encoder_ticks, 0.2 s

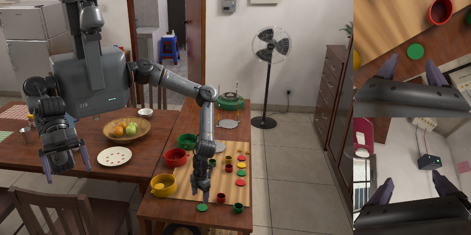R joints 49 -3 2 103 -16 -101 13, 674 -225 621, 78 0 -62, 0 100 0, 94. L joints 54 55 -91 88 -58 -19 40, 407 356 76, 0 0 -100, 98 21 0, 68. Torso joints 561. Base. Camera 1439 -257 1144, -80 39 -46, 45 89 -3
2610,2012,2076,3220,1861,897,2201,94,2663,2672,1008,3049,1393,1834,2505,68,561,0,0,2048

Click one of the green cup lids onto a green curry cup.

2611,2011,2077,3220,1861,896,2200,94,2666,2648,986,2994,1421,1855,2480,68,561,0,0,2048
